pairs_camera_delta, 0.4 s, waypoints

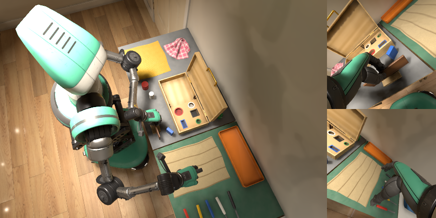R 99 293 945, -1 38 93, 94 -32 13, 96, tips 15 -12 123, 23 106 124, 6 106 125, -10 40 66, -21 39 60. L -50 85 1221, 0 38 92, -96 26 -11, 1, tips 16 -39 124, 23 -55 125, 7 -54 126, -10 -41 58, -21 -41 53. Base. Camera 1230, 0 -38 -93

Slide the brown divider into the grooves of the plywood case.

R: thumb thumb_x=+0 thumb_y=+0 thumb_z=+0 index index_x=+0 index_y=+0 index_z=+0 middle middle_x=+0 middle_y=+0 middle_z=+0 ring ring_x=+0 ring_y=+0 ring_z=+0 little little_x=+0 little_y=+0 little_z=+0 | L: position x=+0 y=-9 z=-21 rotation rx=+0.1 ry=+0.0 rz=+0.0 grip=-1 thumb thumb_x=+1 thumb_y=-20 thumb_z=-9 index index_x=-2 index_y=+8 index_z=-3 middle middle_x=-2 middle_y=+11 middle_z=-5 ring ring_x=+0 ring_y=-1 ring_z=-2 little little_x=+0 little_y=-1 little_z=-2
